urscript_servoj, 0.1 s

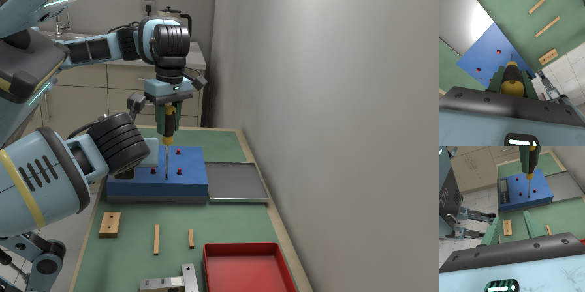R joints 105 82 -61 117 -39 71 -59, 409 -262 1037, 0 83 -56, 100 0 1, 48. L joints 135 -3 -82 72 -78 101 -156, 486 -81 1029, 0 0 -100, -80 -60 0, 33. Torso joints 355. Base. Camera 463 -920 1393, 17 89 -43, 99 -14 9
servoj([1.8378, 1.4380, -1.0669, 2.0377, -0.6837, 1.2306, -1.0309]) # right
rq_move(143) # right
servoj([2.3543, -0.0504, -1.4275, 1.2618, -1.3669, 1.7672, -2.7150]) # left
rq_move(179) # left
set_torso([0.355])
set_base([0.000, 0.000, 0.0000])

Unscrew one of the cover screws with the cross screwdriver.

servoj([1.8363, 1.4372, -1.0681, 2.0357, -0.6841, 1.2306, -1.0329]) # right
servoj([2.3751, -0.0499, -1.4706, 1.2542, -1.3270, 1.7329, -2.2408]) # left
rq_move(254) # left
set_base([0.000, 0.000, 0.0001])
